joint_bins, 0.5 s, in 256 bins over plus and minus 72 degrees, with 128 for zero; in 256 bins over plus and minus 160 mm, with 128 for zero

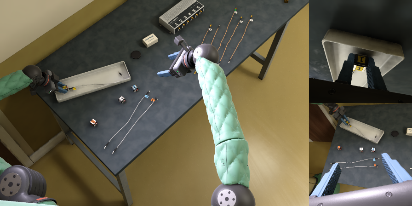R joints 113 0 -102 69 -24 63 -65, 740 375 420, -35 61 -70, 87 50 0, 80. L joints 104 126 -115 117 88 -53 157, 391 771 22, 49 -11 -86, 22 98 0, 24. Torso joints 675. Camera 278 -306 1581, 25 42 -87, 85 -53 -2

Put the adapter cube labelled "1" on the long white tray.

128 128 128 128 128 128 128 186 128 128 128 128 128 128 128 0 128
